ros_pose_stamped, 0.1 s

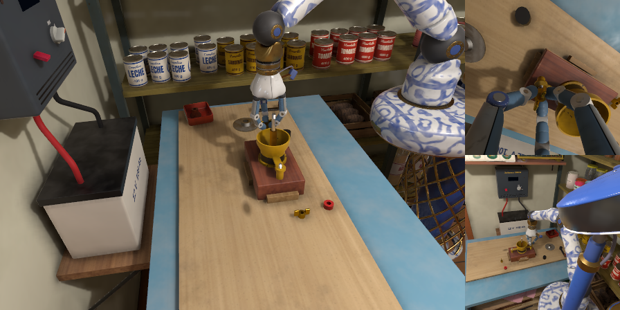R 590 88 132, 0 0 -100, 0 100 0, 12, tips 0 -17 147, 10 6 146, -13 7 147. Base. Camera 771 828 593, -9 -80 -60, -99 14 -5
pose: {position: {x: 0.5905, y: 0.0876, z: 0.1323}, orientation: {x: -0.001, y: -1.000, z: -0.002, w: 0.002}}
gripper: {position: 0.0121}
thumb: {thumb_x: 0.0000, thumb_y: -0.0167, thumb_z: 0.1466}
index: {index_x: 0.0097, index_y: 0.0056, index_z: 0.1460}
middle: {middle_x: -0.0126, middle_y: 0.0067, middle_z: 0.1467}
base: {forward: 0.0000, left: 0.0000, turn_left: 0.000}

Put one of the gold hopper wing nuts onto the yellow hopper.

pose: {position: {x: 0.5906, y: 0.0876, z: 0.1300}, orientation: {x: -0.001, y: -1.000, z: -0.002, w: 0.002}}
gripper: {position: 0.0001}
thumb: {thumb_x: 0.0000, thumb_y: -0.0073, thumb_z: 0.1423}
index: {index_x: -0.0002, index_y: 0.0006, index_z: 0.1402}
middle: {middle_x: -0.0012, middle_y: -0.0022, middle_z: 0.1397}
